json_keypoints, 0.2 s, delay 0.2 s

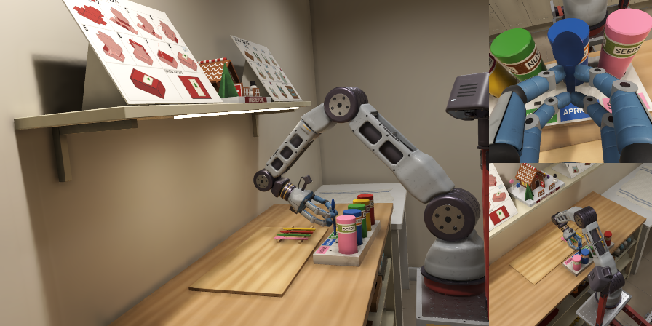R 662 -107 109, -85 9 -52, 16 98 -9, 7, tips 18 -12 146, 18 11 146, -18 5 146, -18 -6 145. Base. Camera 376 1289 467, 37 -92 -11, -93 -37 -9
{"arm": {"points": [763.5, -117.9, 171.8, 659.8, -120.0, 110.1, 664.2, -93.6, 107.6], "thumb": [18.3, -11.8, 146.3], "index": [18.4, 11.1, 146.2], "middle": [-18.4, 5.4, 145.5], "ring": [-18.4, -5.7, 145.2]}, "base": [0.0, 0.0, 0.000]}

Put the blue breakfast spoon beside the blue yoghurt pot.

{"arm": {"points": [759.6, -104.4, 166.3, 655.1, -107.5, 106.6, 656.3, -87.5, 106.8], "thumb": [18.3, -3.0, 142.7], "index": [18.4, -3.7, 139.8], "middle": [-18.4, -7.1, 139.9], "ring": [-18.4, 6.2, 139.7]}}
